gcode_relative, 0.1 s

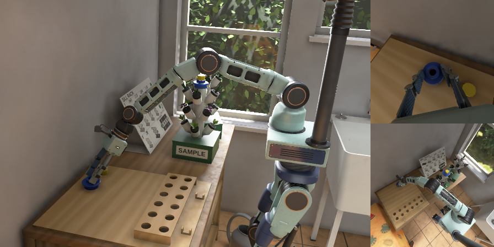R 743 301 60, 45 36 -82, 62 -78 0, 53. Base. Camera 128 1473 790, 20 -91 -36, -97 -23 5

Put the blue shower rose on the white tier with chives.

G91 G1 X0.0 Y0.0 Z0.0 A0.0 B0.0 C0.0 S33.5
